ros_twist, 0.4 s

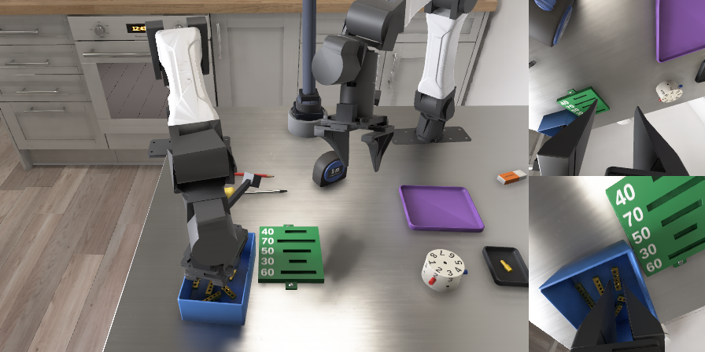R 462 -194 31, 3 7 -100, 36 93 8, 15. L 328 48 126, 41 -6 -91, 58 79 21, 56. Camera 943 -164 595, -78 4 -62, 6 100 -1

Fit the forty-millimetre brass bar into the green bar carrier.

right_twist: {linear: {x: -0.001, y: 0.002, z: 0.000}, angular: {x: 0.01, y: -0.01, z: -0.11}}
right_gripper: {position: 0.015}
left_twist: {linear: {x: -0.005, y: -0.023, z: -0.005}, angular: {x: 0.01, y: -0.03, z: -0.06}}
left_gripper: {position: 0.056}
